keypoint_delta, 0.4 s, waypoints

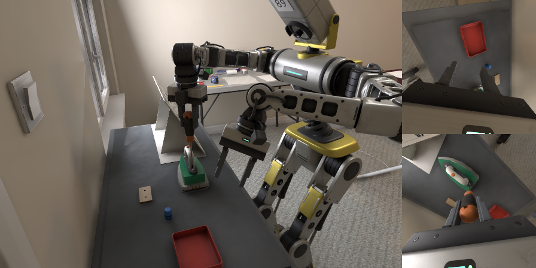R -51 325 761, 0 100 0, 90 0 -43, 33. L 56 383 548, -37 91 -18, -92 -32 24, 54. Base. Camera 574, -2 43 90, 100 4 0

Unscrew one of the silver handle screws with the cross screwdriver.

R502497501539500495461500503 L500500500 B500500500
